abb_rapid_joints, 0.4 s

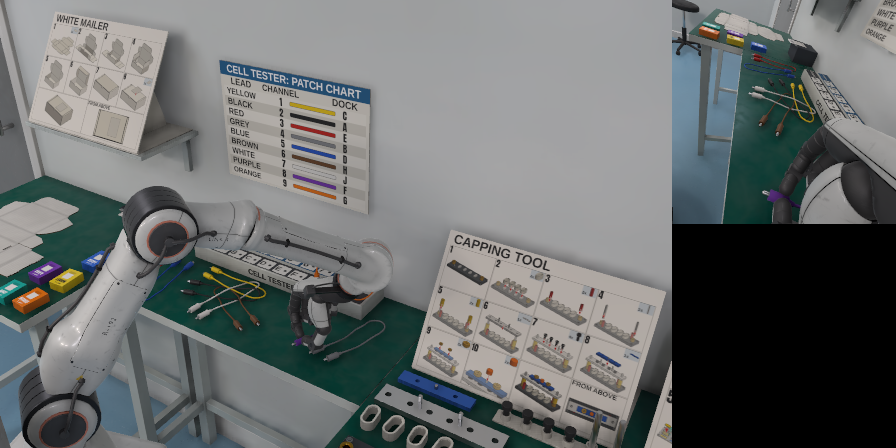R joints 48 29 92 9 93 -132, 484 -275 33, -17 16 -97, 69 72 0, 0, tips 25 52 154, 26 79 157, 9 64 89, -14 60 80, -31 59 72. Torso joints 380. Base. Camera -620 -691 983, 83 26 -49, 29 -96 -1
MoveAbsJ [47.7,29.0,92.1,9.0,93.4,-131.7], vmax, fine, tool0;
g_MoveTo 0.0;
Set_thumb [24.8,51.8,154.5];
Set_index [25.9,78.6,157.3];
Set_middle [9.3,64.5,88.8];
Set_ring [-14.4,60.1,79.7];
Set_little [-31.1,59.1,72.1];
Set_torso [380.0];
Set_base [0.0,0.0,0.0];

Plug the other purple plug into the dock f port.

MoveAbsJ [39.8,18.5,98.9,8.5,77.0,-122.0], vmax, fine, tool0;
Set_thumb [25.3,60.4,150.9];
Set_index [27.4,70.2,152.5];
Set_middle [9.3,63.9,89.1];
Set_ring [-14.7,60.5,79.2];
Set_little [-30.4,58.9,72.6];
